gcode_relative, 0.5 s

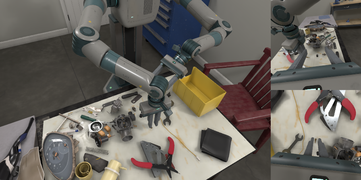R 732 -245 53, 1 1 -100, -11 -99 -1, 20. L 620 -189 174, 16 -84 -52, -98 -19 1, 80. Camera 1120 -538 815, -60 30 -74, 44 90 1

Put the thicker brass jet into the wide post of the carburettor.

T1 G91 G1 X0.4 Y0.1 Z-13.8
T2 G91 G1 X0.0 Y-0.1 Z0.0
